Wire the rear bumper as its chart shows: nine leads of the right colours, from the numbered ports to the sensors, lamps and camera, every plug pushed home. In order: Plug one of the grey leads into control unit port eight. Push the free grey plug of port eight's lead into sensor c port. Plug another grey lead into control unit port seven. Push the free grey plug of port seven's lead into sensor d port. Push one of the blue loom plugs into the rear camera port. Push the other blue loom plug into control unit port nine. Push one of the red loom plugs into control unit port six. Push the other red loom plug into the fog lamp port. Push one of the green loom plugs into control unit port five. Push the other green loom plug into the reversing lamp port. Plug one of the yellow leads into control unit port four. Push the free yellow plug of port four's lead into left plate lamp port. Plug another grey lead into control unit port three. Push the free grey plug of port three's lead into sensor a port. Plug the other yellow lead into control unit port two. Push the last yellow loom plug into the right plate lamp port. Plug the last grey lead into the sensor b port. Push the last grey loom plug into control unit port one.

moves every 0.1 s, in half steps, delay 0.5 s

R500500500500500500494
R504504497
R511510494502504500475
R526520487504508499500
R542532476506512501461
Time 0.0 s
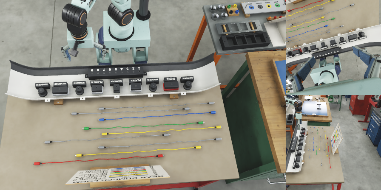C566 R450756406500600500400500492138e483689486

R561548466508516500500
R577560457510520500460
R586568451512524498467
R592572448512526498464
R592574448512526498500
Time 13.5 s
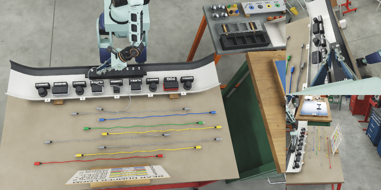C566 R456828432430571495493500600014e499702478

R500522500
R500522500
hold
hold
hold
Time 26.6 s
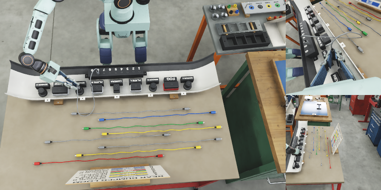C566 R422830408570570487481500402014e406744489

hold
hold
R492494502
R482482503
R469466506500502502500
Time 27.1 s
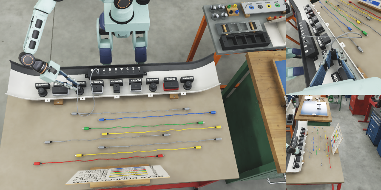C566 R422830408570570487481500402022e407743489

R461450508501508504500
R470438504505526513500
R494436499508542523500
R533446494511552526500
R569466487513554526503
R600484481517556525500
R616494479521554522504
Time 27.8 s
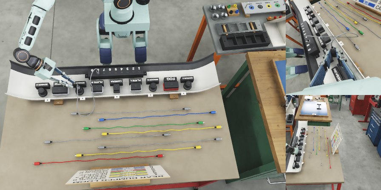C566 R415821409567572484476500403022e409735494

R622500480522552520500
R625500482524552518500
R623500482525552513500
R622500480527554511503
R628502479528556509500
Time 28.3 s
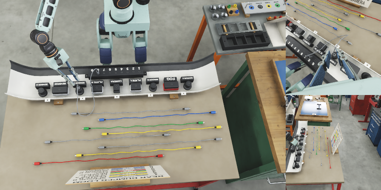C566 R432811406534589469432501427026e438704498

R632502478530556506500e556518434
R629502481531556502500e544530424
R629502481531558500500e545540418
R631502483532558498500
R629504483531556494500
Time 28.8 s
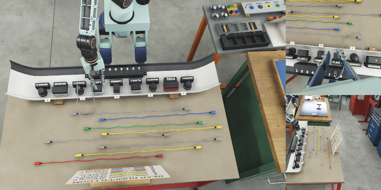C566 R461812402509597479407501464030e463697490

R625504482528556488500
R623502484526556487500
R623500484526556485500
R623500482525558481500
R622500480522558477500
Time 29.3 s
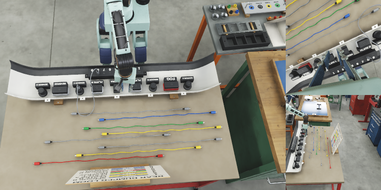C566 R497811397501600506401500517030e477706470

R622500480519558474500
R622500480517556472500
R618502479513556471500
R608524479510558469500
R588554483508556470500e476508492
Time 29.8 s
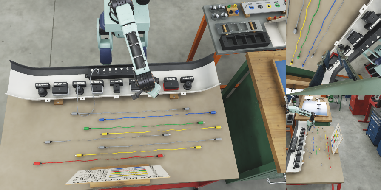C566 R531811392521594526424499565030e488721453

R557588487505548475500
R521608494500534482500
R510604498498522488500
R510584500
R511558502498504498500
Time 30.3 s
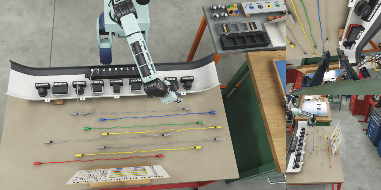C566 R563813387556580520466500594030e491728448

R508538500
R502518500
hold
R500500500
hold
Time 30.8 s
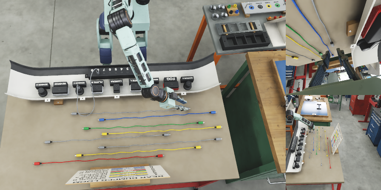C566 R573838386571571505493500600030e486738442

hold
R502504502500498502497
R506506501
R508514500500498500493
R509518502500498500495
R509514502
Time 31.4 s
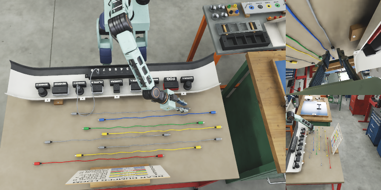C566 R574843386571570504494500600030e486741440

R506510501
hold
hold
hold
R500500500502500500479
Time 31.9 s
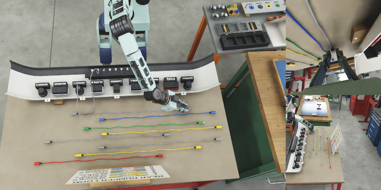C566 R576846386570571506492500600022e488743439

hold
R500500500500500500500
hold
hold
hold
hold
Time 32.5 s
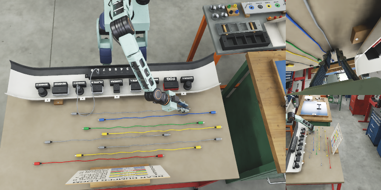C566 R576847386570571506492499600015e488744439

hold
R496490499
R492478500
R485458499
R481438498
R481410498499500506500
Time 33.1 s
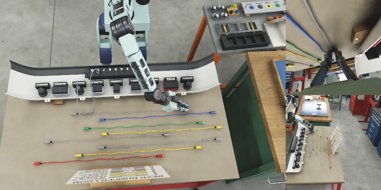C566 R577847386570571506492500600014e488744439

R484392499500500510500
R488380502499498516500
R483384507498498523500
R453400521498500533500
R418430538497500539500
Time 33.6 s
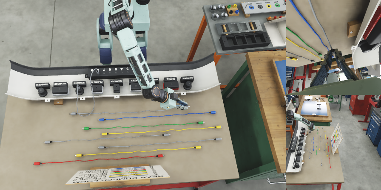C566 R572833385569572505493500600014e487734444

R395464547498498541500e501438567
R383490549498498543500e498450562
R378502552498500543500
R377502557498500543500
R378502554498500543500
